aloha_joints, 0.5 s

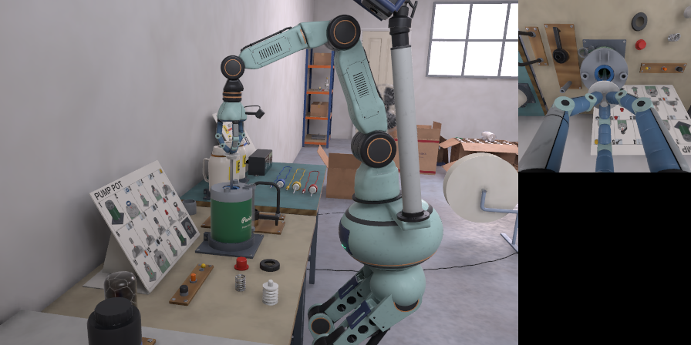R joints -6 5 100 -1 65 -43, 424 45 328, 0 0 -100, 64 76 0, 7, tips 0 -12 146, 10 5 146, -10 6 146. Torso joints 231. Base. Camera 318 1403 582, 1 -97 -24, -100 -2 2
[-0.110, 0.082, 1.746, -0.023, 1.142, -0.753, 0.05, 0.000, -0.012, 0.146, 0.010, 0.005, 0.146, -0.010, 0.006, 0.146, 0.231, 0.000, 0.000, 0.000]

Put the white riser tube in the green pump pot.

[-0.107, 0.168, 1.873, -0.025, 0.926, -0.750, 0.00, 0.000, 0.003, 0.138, -0.008, -0.005, 0.134, 0.008, -0.007, 0.133, 0.231, 0.000, 0.000, 0.000]
